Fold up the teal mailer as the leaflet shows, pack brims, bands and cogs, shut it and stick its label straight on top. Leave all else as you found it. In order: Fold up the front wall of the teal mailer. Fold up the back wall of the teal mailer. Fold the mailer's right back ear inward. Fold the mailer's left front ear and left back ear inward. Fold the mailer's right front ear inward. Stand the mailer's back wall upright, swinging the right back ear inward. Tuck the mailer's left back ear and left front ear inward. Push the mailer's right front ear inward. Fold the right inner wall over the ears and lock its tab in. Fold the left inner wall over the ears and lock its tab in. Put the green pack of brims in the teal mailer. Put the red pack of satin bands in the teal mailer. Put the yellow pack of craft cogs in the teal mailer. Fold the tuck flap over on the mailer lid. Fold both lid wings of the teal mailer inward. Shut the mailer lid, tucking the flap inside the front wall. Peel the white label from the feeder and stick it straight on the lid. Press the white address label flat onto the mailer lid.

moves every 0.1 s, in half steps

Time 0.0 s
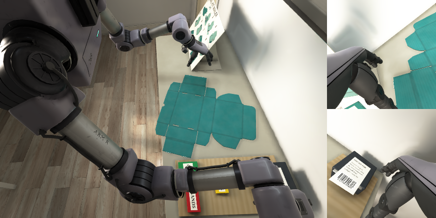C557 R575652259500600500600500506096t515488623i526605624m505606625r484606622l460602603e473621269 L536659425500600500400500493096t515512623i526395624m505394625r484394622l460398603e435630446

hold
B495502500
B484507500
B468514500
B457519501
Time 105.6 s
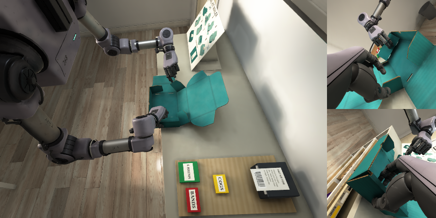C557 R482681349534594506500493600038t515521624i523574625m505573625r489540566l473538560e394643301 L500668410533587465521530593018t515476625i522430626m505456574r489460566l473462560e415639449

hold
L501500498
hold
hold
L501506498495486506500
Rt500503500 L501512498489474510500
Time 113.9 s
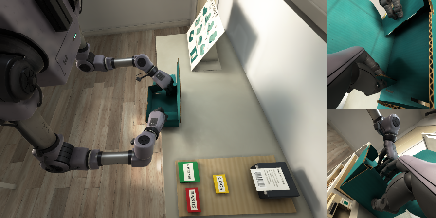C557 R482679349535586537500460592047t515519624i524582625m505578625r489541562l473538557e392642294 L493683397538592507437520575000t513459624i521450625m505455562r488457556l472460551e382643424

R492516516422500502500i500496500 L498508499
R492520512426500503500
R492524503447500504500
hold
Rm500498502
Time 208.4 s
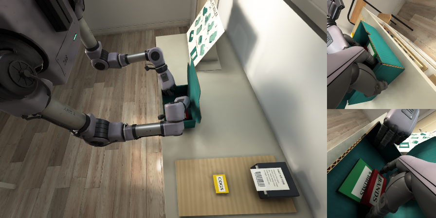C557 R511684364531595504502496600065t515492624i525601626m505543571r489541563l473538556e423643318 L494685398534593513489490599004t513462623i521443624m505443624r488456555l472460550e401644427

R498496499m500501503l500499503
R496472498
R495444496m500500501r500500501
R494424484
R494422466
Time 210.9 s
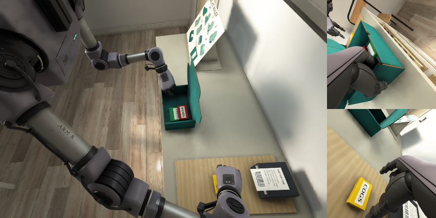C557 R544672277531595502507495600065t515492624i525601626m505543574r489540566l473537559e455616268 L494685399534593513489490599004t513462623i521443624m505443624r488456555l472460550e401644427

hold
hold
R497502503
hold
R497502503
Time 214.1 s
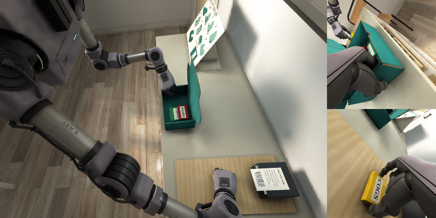C557 R544686277531595502508496600044t515506624i524587625m505544574r489540565l473538559e460615272 L494685399534593513489490599004t513462623i521443624m505443624r488456555l472460550e401644427

R497492501i499486500m500500497r500500497l500500497
R497472501t502514500i499486500m500500497r500500497
R481458507i499486499m500500497r500500497l500500498
R450458517m500500497r500500497l500500498
R419466529m500500497r500500497l500500498
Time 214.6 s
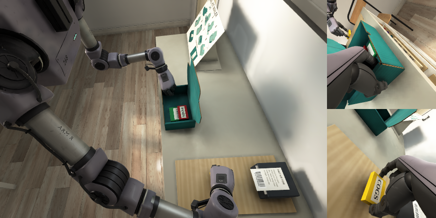C557 R538678279531595501508496600043t514507624i524585626m505544568r489540560l473538555e451620268 L494685398534593513489491599004t513462623i521443624m505443624r488456555l472460550e401644427

R404474533
R400478540502498501500t502515499m500500497r500501497l500501498
R407482550
R425482567502498501500m500500497l500501498
R445480582m500501498r500501499l500501498
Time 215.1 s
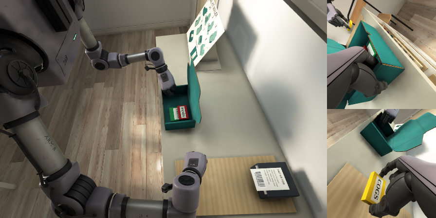C557 R517672292531595501507496600042t515507624i524586626m505544564r488541557l473539552e427626260 L494685399534593513489491599004t513462623i521443624m505443624r488456555l472460550e401644427

R454478595502498501500
R458478602
R459482598502498501500
R460482601
R463486600501496503500
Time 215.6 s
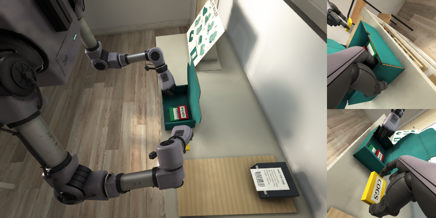C557 R506667317531595502506496600043t515507624i524586626m505545563r488542556l472539551e419634269 L494685399534593513489490599004t513462623i521443624m505443624r488456555l472460550e401645427

R469490605
R473494606
R476496606502498501500
R476498606
R475498607500498500500
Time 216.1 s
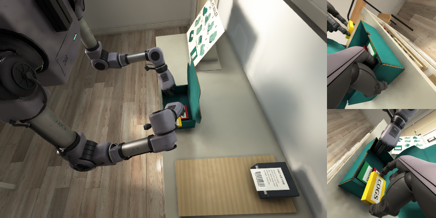C557 R500665345531595503504496600043t515507624i524586626m505545563r488542556l472539551e416643294 L494685399534593513489490599004t513462623i521443624m505443624r488456555l472460550e401644427

R476508601500498500500
R481528590
R487556567
R492584542
R494584517
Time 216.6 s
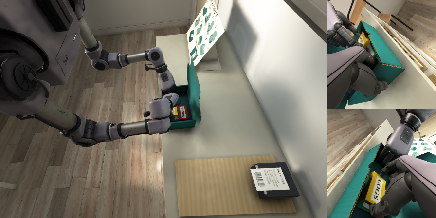C557 R497678362531595503503496600043t515507624i524586626m505545563r488542556l472539551e409644318 L494685399534593513489490599004t513462623i521443624m505443624r488456555l472460550e401645427

R496562505
R498532499
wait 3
R497502501t501510500i499490500r500501500l500501500
Rt501503500i500496500
Rt500499500i500501500r500499500l500499500
Rr500499500l500499500
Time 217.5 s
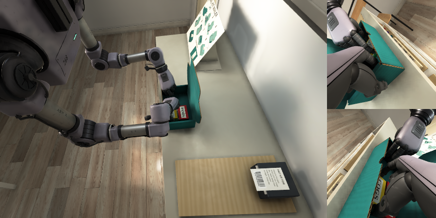C557 R497684363531595503503496600045t514506624i524587626m505545563r488542556l472539551e408644318 L494685399534593513489490599004t513462623i521443624m505443624r488456555l472460550e401644427

Ri500501500
Rt500499500
Rt500497500i500503500
Rt500494500i500506500m500499503r500499503l500499502
Rm500499507r500499505l500499505
Ri500502500m500498507r500500506l500499506
Rt501499500m500500506r500499506l500499505
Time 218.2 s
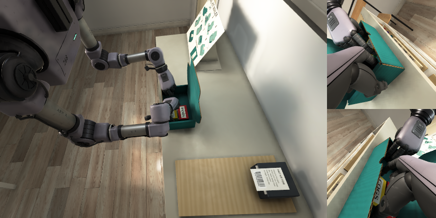C557 R497684363531595503503496600054t514499624i525593626m505543570r489541562l473538557e408644318 L494685399534593513489490599004t513462623i521443624m505443624r488456555l472460550e401644427

R498500499m500500504r500499505l500500503
R498496499m500501503l500500502
R498482499m500500502
R496464498
R495444496
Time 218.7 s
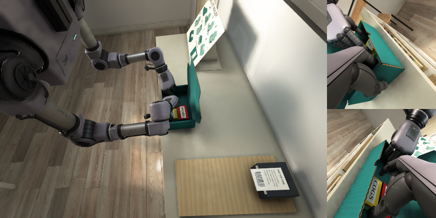C557 R497679362531595503503496600054t515499624i525593626m505543574r489540566l473538559e408644318 L494685399534593513489490599004t513462623i521443624m505443624r488456555l472460550e401644427

R494428493
R495420491
R494424493
R495450496
hold
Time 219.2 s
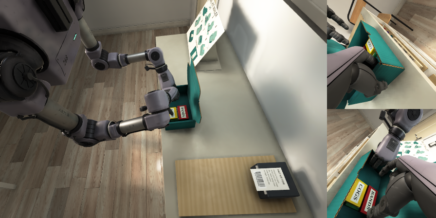C557 R496662361531595503503496600054t515499624i525593626m505543574r489540566l473538559e411644318 L494685399534593513489490599004t513462623i521443624m505443624r488456555l472460550e401644427

hold
hold
R505482485517510512500t500504500i500496500
R510462469534520522500t500508500i499493500
R513452458542526528500t500510500i499490500
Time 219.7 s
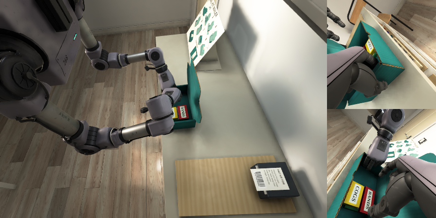C557 R497657357522596515513482598046t515505624i524588626m505543574r489540566l473538559e415644310 L494685399534593513489490599004t513462624i521443624m505444624r488456555l472460550e401644427

R509454462542526528500t500511500i499490500
R509454460544526529500t500511500i499490500
R510454458544528529500t500511500i499490500
R513456462542528528500t500509500i500495500
R517456464544528529500i500495500
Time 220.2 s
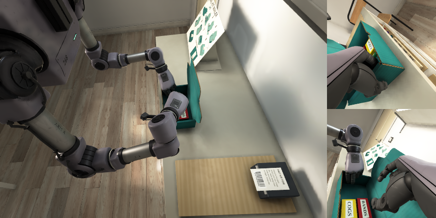C557 R500645349506588547543455579023t515520624i523574626m505543574r489540566l473538559e418641289 L494685399534593512489491599004t513462624i521443624m505444624r488456555l472460550e401644427

R529452469544526529500t500501500i500496500
R540452475542526528500t500500499
R550450477542528528500t500510498i499488497m500500498r500500499l500500499
R548452478542528528500t500501500i500498500m500501500r500500501l500500501
R548450478543528526500i500503501m500500501r500500501l500500501
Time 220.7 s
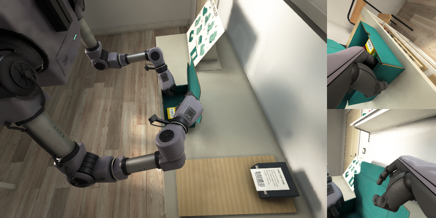C557 R511631343500565576571446546015t515525624i522566625m505544573r489540566l473538559e421639281 L494685399534593513489491599004t513462624i521443624m505444624r488456555l472460550e401644427

R549452480541526525500
R558460485536522523500i500503500
R562470489527518517500
R544482496516510509500
hold
